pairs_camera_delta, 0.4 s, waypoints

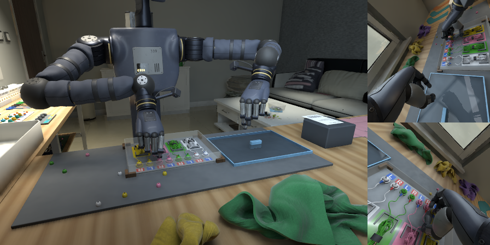R -79 98 667, 2 95 30, 29 28 -91, 11, tips 17 29 106, 17 66 107, 6 43 74, -10 40 66, -21 39 60. L 199 3 704, 1 95 31, 54 -26 80, 7, tips 15 -31 125, 16 -63 126, 6 -43 74, -10 -40 66, -21 -39 59. Base. Camera 324, -2 -95 -30

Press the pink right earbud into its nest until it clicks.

R: position x=-1 y=+10 z=+3 rotation rx=+0.1 ry=-0.1 rz=+0.1 grip=+1 thumb thumb_x=+0 thumb_y=+0 thumb_z=+0 index index_x=+0 index_y=+0 index_z=+0 middle middle_x=+0 middle_y=+0 middle_z=+0 ring ring_x=+0 ring_y=+0 ring_z=+0 little little_x=+0 little_y=+0 little_z=+0 | L: position x=+1 y=+0 z=+0 thumb thumb_x=-1 thumb_y=+1 thumb_z=+0 index index_x=+0 index_y=+1 index_z=+0 middle middle_x=+0 middle_y=+0 middle_z=-1 ring ring_x=+0 ring_y=+0 ring_z=+0 little little_x=+1 little_y=+0 little_z=-1 | base forward=+0 left=+0 turn_left=+0.0
